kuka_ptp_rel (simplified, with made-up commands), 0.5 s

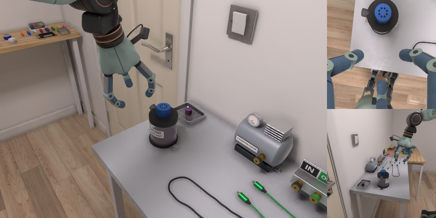R joints -26 -11 109 -7 55 124, 379 162 224, 27 10 -96, -10 -99 -13, 64, tips 0 -40 146, 35 20 147, -34 20 147. Torso joints 166. Base. Camera 227 -345 540, 35 74 -57, 91 -42 0

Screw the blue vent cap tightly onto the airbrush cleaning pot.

END
